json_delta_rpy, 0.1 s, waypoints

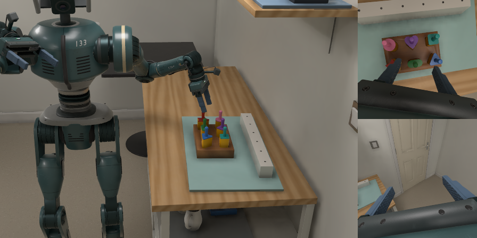R 446 -26 1347, 61 72 -32, 79 -57 23, 110. L 41 553 1004, 14 31 -94, 91 -41 0, 72. Base. Camera 1718 244 1797, -89 10 -45, 10 99 2

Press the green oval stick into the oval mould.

{"right": {"position": {"x": 0.3, "y": 0.1, "z": -0.2}}, "left": {"position": {"x": -1.0, "y": 0.0, "z": 31.5}, "rotation": {"roll": -0.7, "pitch": 0.0, "yaw": 9.9}, "grip": 1.00}, "base": {"forward": 0.1, "left": 0.3, "turn_left": 0.0}}
